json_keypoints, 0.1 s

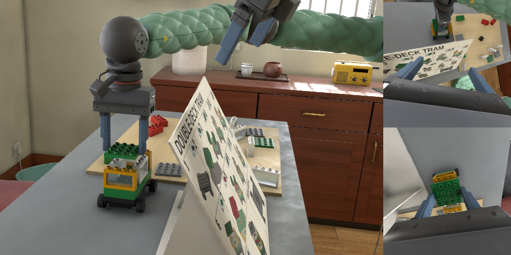R 976 182 130, -1 0 -100, 94 -33 -1, 63. L 789 305 349, 26 -42 -87, -67 -73 16, 110. Base. Camera 996 1032 440, -17 -94 -30, -99 16 5
{"right": {"points": [976.9, 182.3, 250.0, 937.0, 195.9, 130.2, 1015.1, 168.5, 129.7]}, "left": {"points": [758.4, 356.1, 452.7, 745.9, 257.8, 358.9, 832.5, 352.5, 338.2]}, "base": [0.0, 0.0, 0.000]}

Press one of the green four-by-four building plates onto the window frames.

{"right": {"points": [975.8, 183.8, 239.2, 942.4, 195.5, 119.3, 1008.8, 172.3, 119.2]}, "left": {"points": [758.3, 356.4, 452.7, 745.9, 258.0, 358.9, 832.4, 352.8, 338.2]}}
